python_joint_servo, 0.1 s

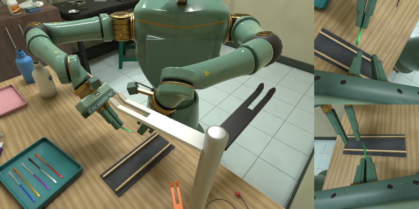R joints 117 69 -97 117 -88 53 -36, 567 -197 93, 32 63 -71, 90 -44 2, 3. L joints 121 0 -100 63 150 -83 148, 576 -115 92, -19 -41 -89, -92 40 1, 22. Torso joints 124. Camera 984 -58 534, -76 -3 -65, -4 100 0
right.servo_j([2.037, 1.199, -1.689, 2.042, -1.534, 0.918, -0.630])
right.gripper.move(0.003)
left.servo_j([2.114, -0.004, -1.741, 1.100, 2.619, -1.456, 2.581])
left.gripper.move(0.022)
torso.move(0.124)

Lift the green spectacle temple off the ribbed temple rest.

right.servo_j([2.053, 1.236, -1.692, 2.086, -1.476, 0.948, -0.707])
right.gripper.move(0.000)
left.servo_j([2.112, -0.006, -1.741, 1.098, 2.618, -1.456, 2.580])
